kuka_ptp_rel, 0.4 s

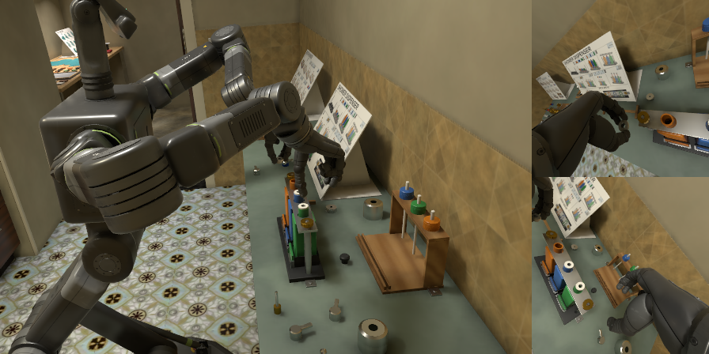R joints 125 60 -109 116 -89 58 -151, 458 -201 1073, 0 0 -100, 87 49 0, 55, tips 14 11 124, 24 82 125, 6 82 125, -10 40 66, -21 39 60. L joints 117 24 -105 120 79 -99 130, 410 93 1017, -1 1 -100, -80 -60 0, 15, tips 16 -30 124, 24 -60 126, 6 -60 125, -10 -42 56, -22 -42 51. Torso joints 284. Base. Camera 315 -964 1470, 5 90 -43, 99 -8 -7

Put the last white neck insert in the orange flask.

R: PTP_REL {A1 0.02, A2 -0.05, A3 0.01, A4 0.02, A5 -0.02, A6 0.02, A7 0.08}
R: GRIP(55.2)
L: PTP_REL {A1 -0.79, A2 -8.43, A3 2.06, A4 -9.56, A5 -0.44, A6 2.19, A7 -6.31}
L: GRIP(0.4)
